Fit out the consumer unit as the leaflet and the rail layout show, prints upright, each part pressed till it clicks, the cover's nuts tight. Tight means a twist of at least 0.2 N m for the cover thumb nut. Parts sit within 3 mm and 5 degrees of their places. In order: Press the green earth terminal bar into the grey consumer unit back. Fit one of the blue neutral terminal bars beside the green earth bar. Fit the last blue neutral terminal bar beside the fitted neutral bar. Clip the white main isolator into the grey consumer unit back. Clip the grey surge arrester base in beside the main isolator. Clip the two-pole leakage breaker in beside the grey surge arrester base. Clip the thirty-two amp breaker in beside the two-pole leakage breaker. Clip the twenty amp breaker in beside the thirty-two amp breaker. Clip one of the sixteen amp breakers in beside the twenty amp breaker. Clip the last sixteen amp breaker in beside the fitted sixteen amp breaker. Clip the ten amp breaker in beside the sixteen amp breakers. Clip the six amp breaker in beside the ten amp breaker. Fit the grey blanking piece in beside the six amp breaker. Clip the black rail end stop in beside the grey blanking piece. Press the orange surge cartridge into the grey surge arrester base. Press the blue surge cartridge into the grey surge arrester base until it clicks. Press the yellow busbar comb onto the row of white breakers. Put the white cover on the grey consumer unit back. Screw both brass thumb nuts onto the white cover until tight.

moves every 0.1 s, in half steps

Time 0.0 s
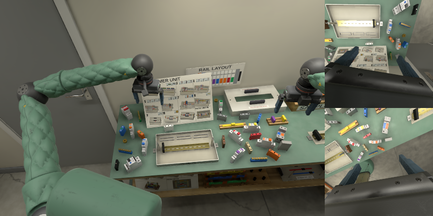C547 R621671387500600500598500482110e639609261 L469670414500600500402500518110e344635402

R496496498 L496498498
R498496498
R498496496
R501496494
R503496492500502500500
R505498490500504500500
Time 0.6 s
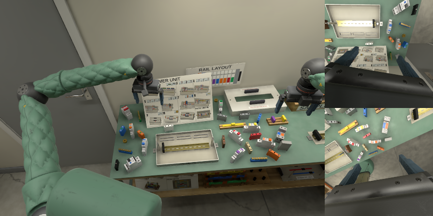C547 R621671386500600500598500482110e639610260 L469670414500600500402500518110e344635402

R507498489500504500500
R509498487500506498500e498496504
R512500485500506498500e498494500
R512500481502506500500e500500498
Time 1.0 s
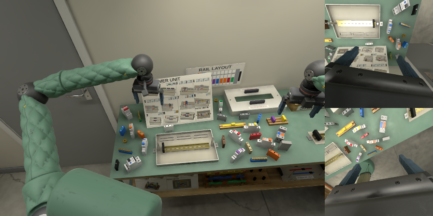C547 R624672384500600500597500478110e640611257 L469670414500600500402500518110e344635402

R514502481502508500500e500502496
R516504479500508500500e500502496 L498498498
R516504477500508500500e502506496
R516504475500510500500e503508492
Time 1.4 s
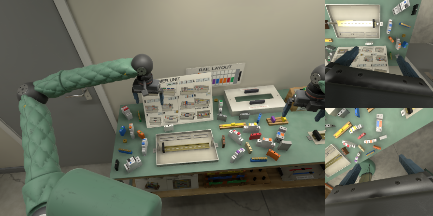C547 R628673380500600501596501472110e641613253 L469670414500600500402500518110e344635402

R519506474500510500500e503508490
R518506476500510500500e503508490
R519508474500512500500e505512490
R519512472500512502500e505514488
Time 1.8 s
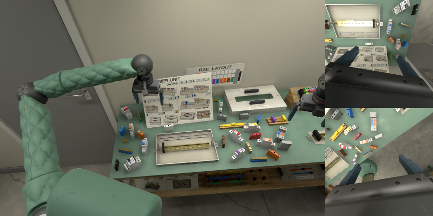C547 R632675375499600501593501464110e642617247 L469670414500600500402500518110e344635402

R519512472502512502500e503512486
R519514472502512502500e505518486
R517516472500512502500e507522489
R515518473500512502500e507522491
